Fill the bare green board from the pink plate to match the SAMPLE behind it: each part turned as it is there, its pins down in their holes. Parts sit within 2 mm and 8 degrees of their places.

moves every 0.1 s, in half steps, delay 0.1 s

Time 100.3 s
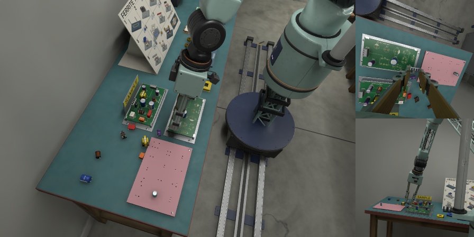C557 R511669363487597480484479404033e570482409

R488506534499504458500
R490506534499504458500
R490512534501502460500
R490514534501502460500
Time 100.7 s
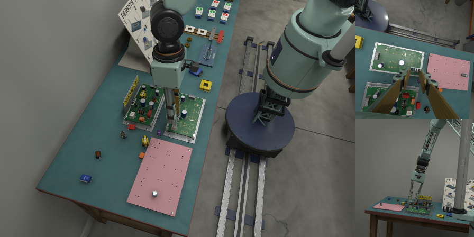C557 R510670370515597481475485404033e558489416

R490516532503500460500
R490520530505498460500
R492522526506498466500
R496524520504498474500
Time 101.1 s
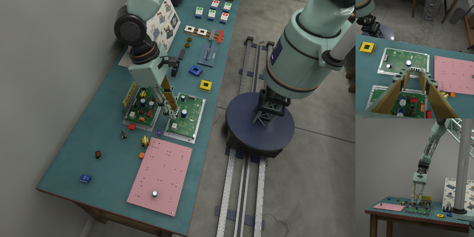C557 R508673376541590484473495404033e544503420

R498520512502498484500
R498516506502500492500
R500510502502500496500
R500506500
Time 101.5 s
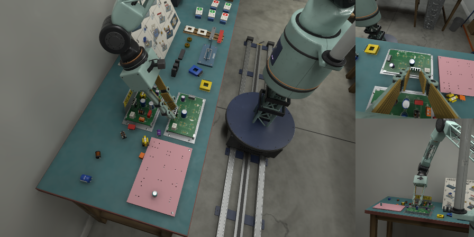C557 R507676378550585486473500404033e536515421

hold
hold
hold
R502504500
R502506500
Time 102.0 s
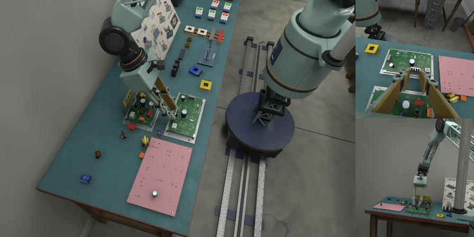C557 R507677378550585486473500404033e536516420

R500508500498500500500
R500508500
R500508500
R500506500
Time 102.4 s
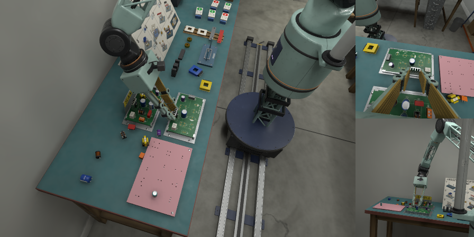C557 R507678378551585485473499404033e535516420

hold
R500502500
hold
hold
R500502500
